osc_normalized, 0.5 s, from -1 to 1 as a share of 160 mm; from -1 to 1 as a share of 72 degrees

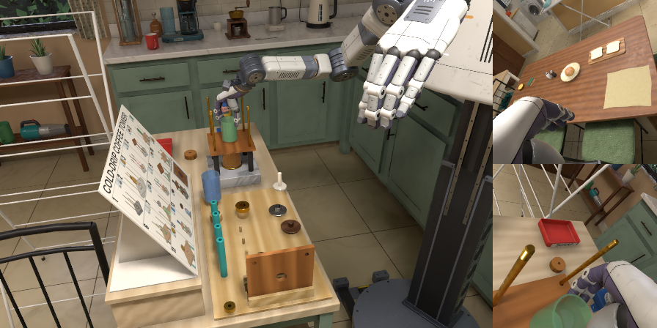R 299 -663 220, 0 1 -100, 17 -99 0, 49, tips 15 13 125, 24 78 125, 6 77 125, -10 43 56, -22 41 51. L 539 57 562, 0 0 -100, -100 0 0, 96, tips 15 12 123, 21 -106 124, 4 -106 125, -13 -107 122, -28 -104 102. Base. Camera 999 305 773, -53 -67 -52, -76 64 -5

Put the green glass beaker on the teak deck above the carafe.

[-0.003, -0.001, -0.049, 0.000, 0.000, 0.000, 0.28, 0.000, 0.000, 0.000, 0.000, 0.000, 0.000, 0.000, 0.000, 0.000, 0.000, 0.000, 0.000, 0.000, 0.000, 0.000, 0.000, 0.000, 0.000, 0.000, 0.000, 0.000, -1.00, 0.000, 0.000, 0.000, 0.000, 0.000, 0.000, 0.000, 0.000, 0.000, 0.000, 0.000, 0.000, 0.000, 0.000, 0.000, 0.000, 0.000, 0.000]
